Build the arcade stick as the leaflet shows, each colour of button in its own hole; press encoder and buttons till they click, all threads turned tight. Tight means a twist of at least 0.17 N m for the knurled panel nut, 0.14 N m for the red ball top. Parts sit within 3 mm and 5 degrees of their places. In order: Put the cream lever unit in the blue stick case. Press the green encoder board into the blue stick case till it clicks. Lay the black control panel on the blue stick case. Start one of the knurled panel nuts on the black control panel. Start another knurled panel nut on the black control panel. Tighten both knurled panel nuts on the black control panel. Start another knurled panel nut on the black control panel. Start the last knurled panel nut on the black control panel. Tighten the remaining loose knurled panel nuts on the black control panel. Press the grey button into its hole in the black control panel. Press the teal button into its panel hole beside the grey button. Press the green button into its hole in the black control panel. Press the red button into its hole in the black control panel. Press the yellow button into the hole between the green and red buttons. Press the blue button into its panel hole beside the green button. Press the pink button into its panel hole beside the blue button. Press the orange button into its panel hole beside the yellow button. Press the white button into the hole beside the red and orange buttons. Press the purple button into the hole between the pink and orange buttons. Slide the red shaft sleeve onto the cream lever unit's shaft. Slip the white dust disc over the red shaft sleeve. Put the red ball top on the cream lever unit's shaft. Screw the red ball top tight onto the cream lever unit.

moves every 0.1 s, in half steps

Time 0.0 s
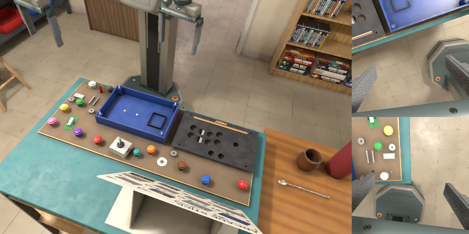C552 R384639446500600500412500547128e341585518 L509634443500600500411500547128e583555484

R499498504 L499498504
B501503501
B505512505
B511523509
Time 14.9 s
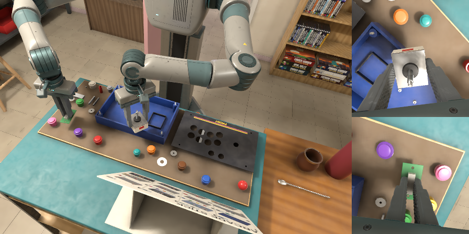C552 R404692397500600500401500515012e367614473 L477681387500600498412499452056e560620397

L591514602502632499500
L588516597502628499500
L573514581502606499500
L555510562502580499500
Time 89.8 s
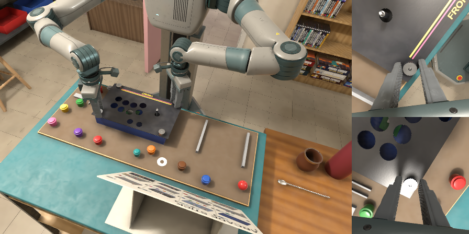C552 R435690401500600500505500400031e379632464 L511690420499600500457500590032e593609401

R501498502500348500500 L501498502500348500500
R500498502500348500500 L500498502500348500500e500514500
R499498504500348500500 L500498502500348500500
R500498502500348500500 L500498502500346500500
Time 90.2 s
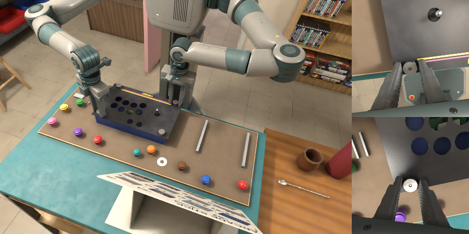C552 R435690401500600500583500445031e378629463 L512690420500600500402500519032e593611401

R500498502500348500500 L500498502500346500500e500512500
R500498502500348500500 L501500502500346500500
R500498502500348500500 L501500502500348500500
R500498502500346500500 L501500502500348500500e502512500
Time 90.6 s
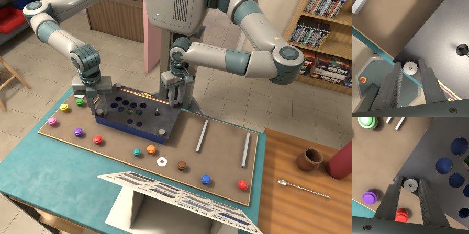C552 R435690401500600500597500525031e378626463 L512690420500600500420500440032e593614401

R501498502500346500500 L500498502500348500500
R501496502500346500500 L500498502500348500500
R501496502500348500500 L500498502500348500500
R500496502500348500500 L501498502500348500500
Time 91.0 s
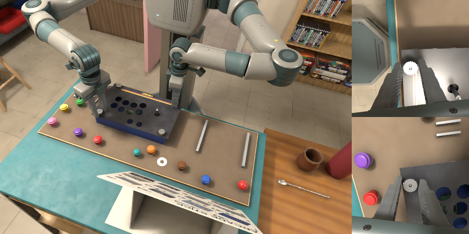C552 R435690401499600500555500584031e377624463 L512690420500600500481500402032e594616401

R500498502500348500500 L500498502500346500500e500514502
R500498502500348500500 L500498502500346500500
R500498502502348500500 L500498502500346500500
R500498502502348500500 L500498502498348500500e498516501
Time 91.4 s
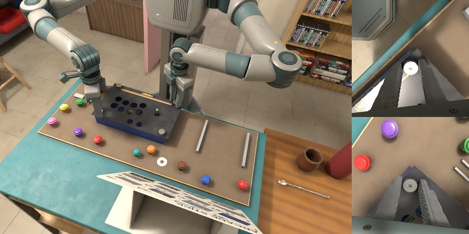C552 R435690401500600500465500594031e377622463 L512690420500600501569500427032e594618401

R501498502500346500500 L501498502500348498500
R501498502500346500500 L501500502500348498500e498514501
R501498502500346500500 L500498502500348500500
R500498502500348500500 L500498502498348500500
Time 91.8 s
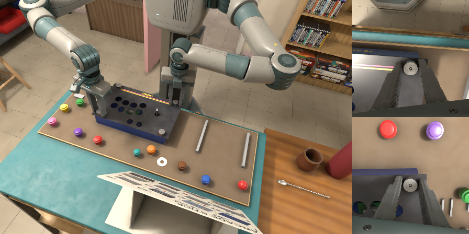C552 R435690401500600500411500546031e377620463 L512690420500600501600500492032e594621402

R500498502500348500500 L500498502498348500500e498514501
R500498502500348500500 L500500502500346500500
R500498502500362500493 L500498502500362500493
R500498502500440500500 L500498502500440500500
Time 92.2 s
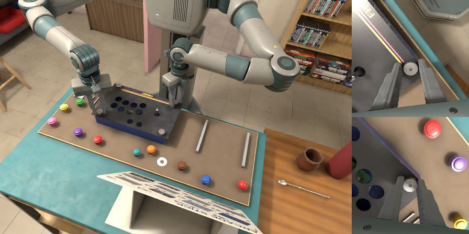C552 R435690401500600500409500459025e377619463 L512690420500600501569500573025e595623402

R501498502500530500491e503496497 L501498502500530500484e498494500
R500498502500602500500 L500498502500602500500
R500498502500636500500 L500498502500636500500
R500498502500648500500 L500498502500648500500
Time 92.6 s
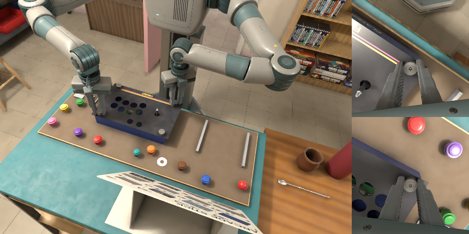C552 R435690401500600500400500506023e377618463 L512690420500600501595500533024e595622402

R500498502500652500500 L500498502500652500500e495484497
R500498502500652500490 L500500502500652500500
R500498502500654500500 L500500502500652500500
R500498502500654500500 L500500502500652500500e495482497
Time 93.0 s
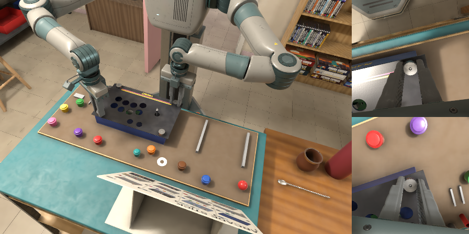C552 R435690401500600500438500578023e377620463 L512690420500600501588500452024e594620402

R500498502500654500500 L500500502500652500500
R501498502500652500500 L500500502500654500500
R501498502500652500500 L500500502500654500500
R501498502500652500500 L500500502500654500500e499486498
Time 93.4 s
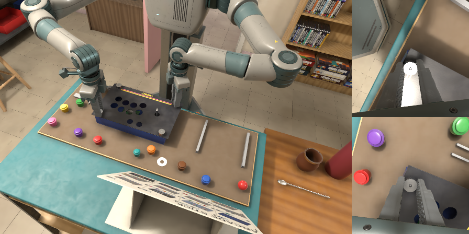C552 R435690401500600500517500599023e377622463 L512690420501600500523500403024e594617401

R501498502500652500500 L499500504500652500500
R500498502500652500500 L497500503500652500500
R500498502500652500500 L497500503500652500500e499488498
R500498502500654500500 L497500503500654500500
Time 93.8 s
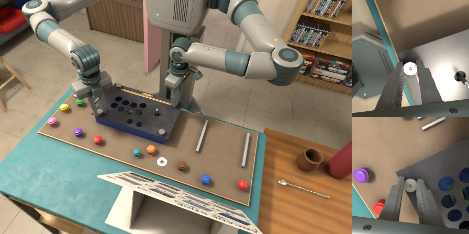C552 R435690401500600500578500563023e377624463 L512690420501600499452500412024e593615401

R500498502500654500500 L497500503500654500500
R500498502500654500500 L499500504502654500500e498486500
R500498502500652500500 L499500504502652500500
R500498502498652500500e504514499 L499500504502652500500
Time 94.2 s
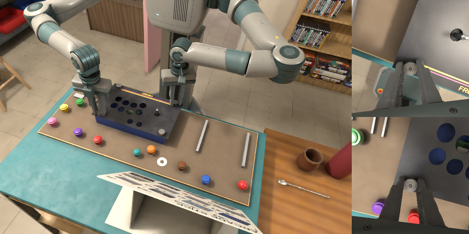C552 R435690401500600501596500473023e378627463 L512690420500600499401500487024e593613401

R500498502498652500500 L499500504500652500500
R500498502500654500500 L499500504500652500500e496486499
R500498502500654500500 L499500504500652500500
R500498502500654500500 L499500504500654500500
